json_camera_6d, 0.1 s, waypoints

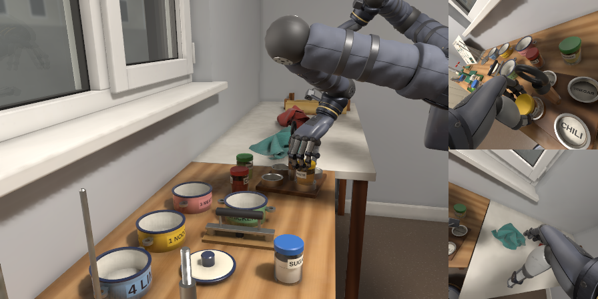R 361 -277 1181, 3 96 28, -78 -15 60, 96, tips 15 -12 123, 21 106 124, 4 106 125, -13 107 122, -28 104 102. L 220 37 1007, 3 96 29, 87 -17 46, 45, tips 14 -16 124, 21 -76 125, 4 -76 125, -13 -70 122, -28 -71 109. Camera 413, -3 -96 -28
{"right": {"position": [0.361, -0.277, 1.181], "rotation": [-0.620, 0.241, -0.747, -0.784, -0.154, 0.601], "gripper": 0.096, "thumb": [0.015, -0.012, 0.123], "index": [0.021, 0.106, 0.124], "middle": [0.004, 0.106, 0.125], "ring": [-0.013, 0.107, 0.122], "little": [-0.028, 0.104, 0.102]}, "left": {"position": [0.220, 0.037, 1.007], "rotation": [-0.489, -0.236, 0.839, 0.871, -0.168, 0.461], "gripper": 0.045, "thumb": [0.014, -0.016, 0.124], "index": [0.021, -0.076, 0.125], "middle": [0.004, -0.076, 0.125], "ring": [-0.013, -0.070, 0.122], "little": [-0.028, -0.071, 0.109]}}

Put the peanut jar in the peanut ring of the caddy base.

{"right": {"position": [0.360, -0.277, 1.181], "rotation": [-0.620, 0.241, -0.747, -0.784, -0.154, 0.601], "gripper": 0.096, "thumb": [0.015, -0.012, 0.123], "index": [0.021, 0.106, 0.124], "middle": [0.004, 0.106, 0.125], "ring": [-0.013, 0.107, 0.122], "little": [-0.028, 0.104, 0.102]}, "left": {"position": [0.221, 0.037, 1.007], "rotation": [-0.477, -0.233, 0.848, 0.878, -0.162, 0.449], "gripper": 0.046, "thumb": [0.014, -0.015, 0.124], "index": [0.021, -0.078, 0.125], "middle": [0.004, -0.078, 0.125], "ring": [-0.013, -0.072, 0.122], "little": [-0.028, -0.073, 0.109]}}
